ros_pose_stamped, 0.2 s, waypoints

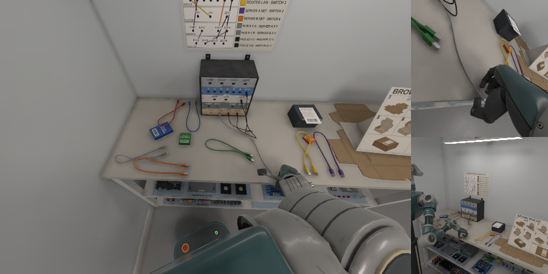R 193 -407 0, -5 -5 -100, 60 -80 1, 12, tips 18 28 106, 18 66 108, 6 44 74, -10 40 66, -22 39 59. Base. Camera 116 -31 634, 54 -21 -82, -37 -93 0
pose: {position: {x: 0.1929, y: -0.4073, z: 0.0001}, orientation: {x: 0.947, y: 0.318, z: -0.034, w: 0.016}}
gripper: {position: 0.0124}
thumb: {thumb_x: 0.0175, thumb_y: 0.0275, thumb_z: 0.1062}
index: {index_x: 0.0177, index_y: 0.0660, index_z: 0.1081}
middle: {middle_x: 0.0064, middle_y: 0.0438, middle_z: 0.0741}
ring: {ring_x: -0.0100, ring_y: 0.0400, ring_z: 0.0658}
little: {little_x: -0.0216, little_y: 0.0390, little_z: 0.0592}
base: {forward: 0.0000, left: 0.0000, turn_left: 0.000}

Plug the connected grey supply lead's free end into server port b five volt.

pose: {position: {x: 0.1927, y: -0.4072, z: -0.0060}, orientation: {x: 0.948, y: 0.317, z: -0.034, w: 0.016}}
gripper: {position: 0.0123}
thumb: {thumb_x: 0.0175, thumb_y: 0.0274, thumb_z: 0.1062}
middle: {middle_x: 0.0063, middle_y: 0.0436, middle_z: 0.0740}
ring: {ring_x: -0.0099, ring_y: 0.0402, ring_z: 0.0657}
little: {little_x: -0.0211, little_y: 0.0390, little_z: 0.0589}
base: {forward: -0.0003, left: -0.0003, turn_left: 0.000}
